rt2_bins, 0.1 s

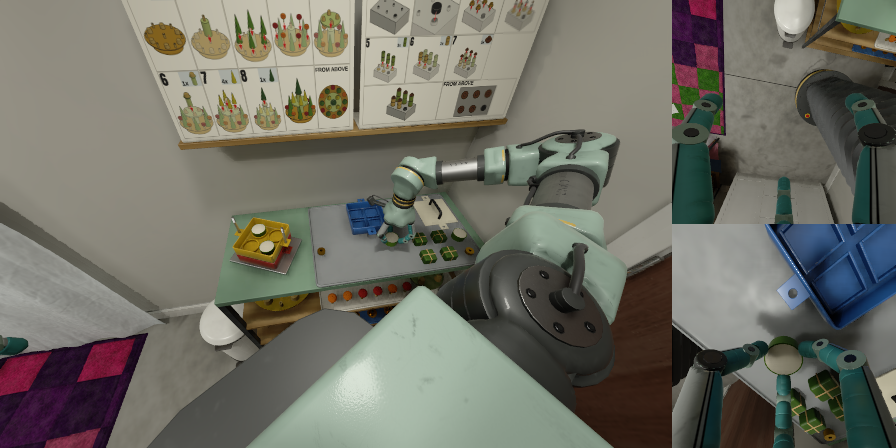R 323 -482 64, 0 1 -100, -15 -99 -1, 41, tips 0 -29 146, 24 13 146, -25 14 146. L 368 286 337, 0 0 -100, 19 -98 0, 142, tips 0 82 147, 71 -41 147, -71 -41 147. Base. Head -39 48. Camera 84 -51 633, 52 -42 -74, -63 -78 0

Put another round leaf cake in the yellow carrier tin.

0 138 143 135 128 128 128 208 128 128 128 128 128 128 128 128 128 128 128 128 128 128 128 0 128 128 128 128 128 128 128 128 128 128 128 128 128 128
